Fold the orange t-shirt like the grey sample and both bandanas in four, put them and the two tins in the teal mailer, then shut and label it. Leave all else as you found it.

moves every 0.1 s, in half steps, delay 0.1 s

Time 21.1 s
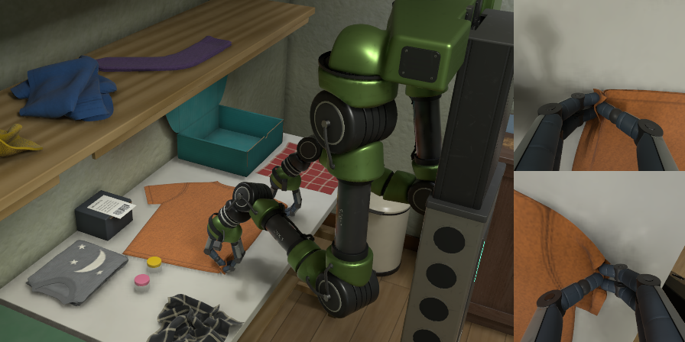C529 R525754641500600500599500488000t500496639i512508643m488508643e617706597 L484754576500600500404500527000t500505639i512492643m488491643e552709502

R494500500t500508497i500491497m500492497 L494500500i500509497
R494500500t500510496i500490496m500490496 L494500502t500490496i500510496m500510496
R494500500i500490496 L494500502t500490496i500511496m500511496
Lt500489495
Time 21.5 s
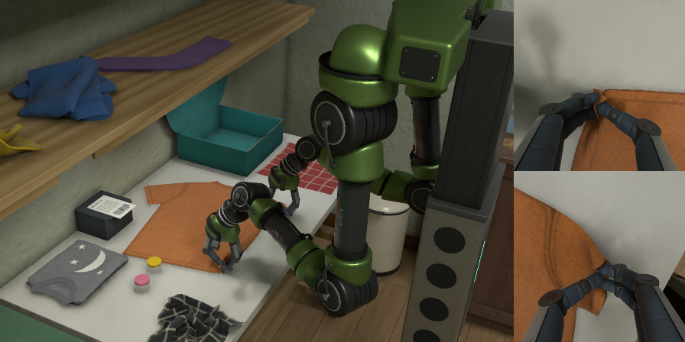C529 R524754642500600500599500488000t500497640i512508644m488507643e616706598 L483754577500600500404500527000t500505640i512492644m488491644e552709503

R497502499t500509496m500491496 Lm500512495
Rt500508497i500491497m500491497
Rt500510495i500489495m500489496 Li500512495
Rt500511495i500488495 Lt500488494
R500502500t500512494i500487495m500488495 L497500499
hold
Lm500513495
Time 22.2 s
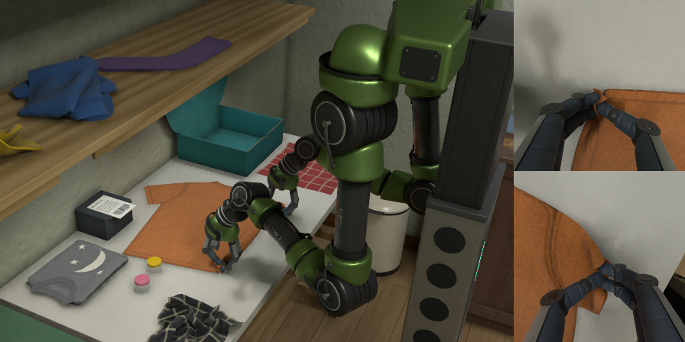C529 R523754642500600500599500488000t500497641i512508644m488507644e616706598 L483754577500600500404500528000t500504641i512492644m488491644e551709504

Ri500487494m500487495
hold
Li500512495
Rt500513493
Rm500488494
Lt500487494m500513494
Ri500486494 L502502499
R500500500 L500500500i500513494
R497486499499500496500 L500494500499500496500
R494470500497502493500 L498486501497500493500t500487493m500514494
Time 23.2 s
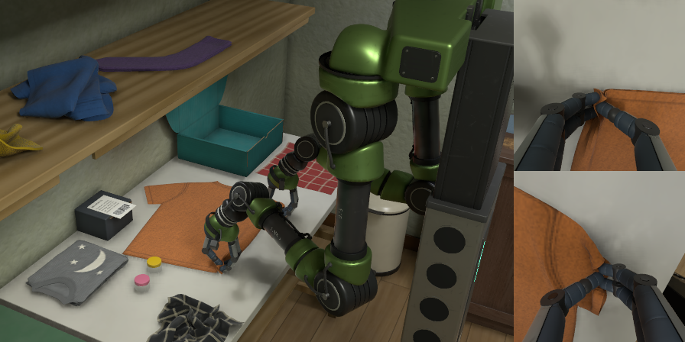C529 R523754642500600500599500488000t500497641i512507645m488506645e616706598 L482754577500600500404500527000t500504641i512492645m488492645e551709504

R486456503496502491500 L496480501497500488500
R481450506497502488500 L494478502497500486500
R475450508497502488500 L493478503497500486500
R468452511497502486500 L492478501495500487500
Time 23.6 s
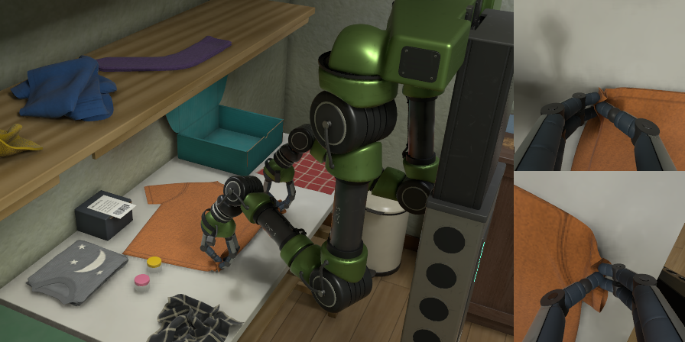C529 R521747642506600498599494487000t500497641i512507645m488506645e611708601 L482751577506600498404507527000t500504641i512492645m488492645e549709507

R461456511497502486500 L488478503495500487500
R456458513497502486500 L488480503495500487500
R450462515496502489500 L484482504497500486500
R445466518496502489500 L484484504497500486500
